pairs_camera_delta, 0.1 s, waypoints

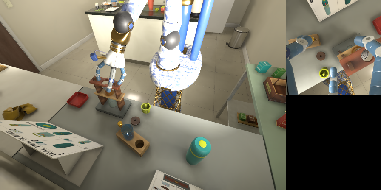R -152 -54 579, -33 82 47, -19 -54 82, 92, tips 0 -54 147, 46 27 146, -46 27 146. Base. Camera 679, -5 -68 -73

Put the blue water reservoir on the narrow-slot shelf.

position x=+28 y=+50 z=-19 rotation rx=+4.3 ry=-12.5 rz=-0.7 grip=+1 thumb thumb_x=+0 thumb_y=+0 thumb_z=+0 index index_x=+0 index_y=+1 index_z=+0 middle middle_x=+0 middle_y=+1 middle_z=+0 | base forward=+0 left=+0 turn_left=+0.0
